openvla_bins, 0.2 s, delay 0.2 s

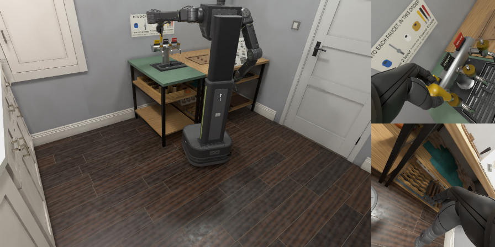R 479 -352 2153, 15 84 52, -40 -43 81, 81, tips 13 -10 103, 18 89 104, 3 90 105, -11 90 102, -24 88 86. L -235 -857 2087, -5 85 52, 24 52 -82, 22, tips 13 -20 105, 20 -54 106, 5 -55 105, -8 -34 54, -18 -33 49. Base. Camera 1515, 5 -84 -55

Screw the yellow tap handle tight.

128 128 128 128 128 128 255 128 128 128 128 128 128 128 128 128 128 128 128 128 128 128 127 128 128 125 197 172 19 128 128 128 128 128 128 128 128 128 128 128 127 128 127 127 128 128 128
